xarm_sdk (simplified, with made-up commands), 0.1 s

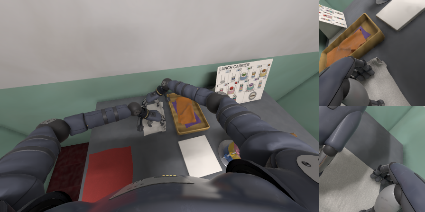R 581 -23 20, 0 3 -100, -3 100 3, 75, tips 15 2 125, 21 92 126, 4 92 126, -12 93 122, -28 94 107. L 430 -35 21, 0 0 -100, -4 100 0, 57, tips 15 -11 125, 21 -83 126, 4 -83 126, -13 -84 122, -27 -85 109. Base. Head -9 54. Camera 122 -10 666, 58 -9 -81, -15 -99 0
right.set_servo_cartesian([581.5, -23.3, 20.5, 178.5, 0.1, -178.1])
right.set_gripper_position(662)
right.move_thumb(15.0, 2.2, 124.7)
right.move_index(21.0, 92.2, 125.6)
right.move_middle(4.4, 91.7, 125.6)
right.move_ring(-12.5, 92.7, 121.7)
right.move_little(-27.6, 93.6, 107.2)
left.set_servo_cartesian([430.3, -35.1, 20.5, -179.8, -0.1, -177.9])
left.set_gripper_position(508)
left.move_thumb(15.3, -10.5, 124.8)
left.move_index(21.0, -83.1, 125.5)
left.move_middle(4.2, -82.8, 125.5)
left.move_ring(-12.8, -84.0, 121.9)
left.move_little(-27.4, -85.1, 109.2)
base.move(0.0, 0.0, 0.0)
head.move(-8.6, 54.4)

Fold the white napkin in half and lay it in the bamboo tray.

right.set_servo_cartesian([580.0, -33.1, 20.8, 179.7, -0.3, -178.1])
right.set_gripper_position(665)
right.move_thumb(15.2, 1.9, 124.7)
right.move_index(21.0, 91.9, 125.1)
right.move_middle(4.3, 91.5, 125.6)
right.move_ring(-12.5, 92.5, 121.7)
right.move_little(-27.5, 94.3, 107.3)
left.set_servo_cartesian([430.1, -41.6, 21.0, -178.5, 0.1, -177.9])
left.set_gripper_position(511)
left.move_thumb(15.4, -10.2, 124.8)
left.move_index(21.0, -83.5, 125.5)
left.move_middle(4.1, -83.2, 125.5)
left.move_ring(-12.8, -83.8, 121.9)
left.move_little(-27.3, -85.5, 109.4)
head.move(-8.6, 54.3)
